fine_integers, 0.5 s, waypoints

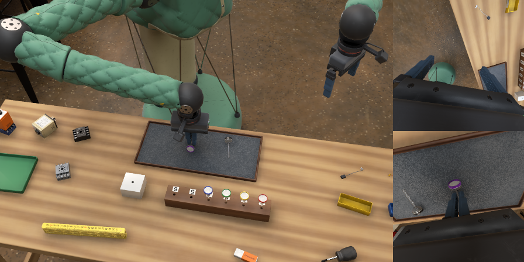R 551 -482 28, -4 5 -100, -78 -62 0, 5. L 823 -144 234, 0 0 -100, 0 -100 0, 110. Camera 1232 -1063 1165, -47 42 -77, 69 72 -3
55079,-48162,2768,-28010,13547,850,484,82258,-14447,23396,-31388,-11,34,11000

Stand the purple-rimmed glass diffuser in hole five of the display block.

57977,-50720,7623,-29395,17154,-2632,642,82259,-14338,23410,-31390,1,43,11000
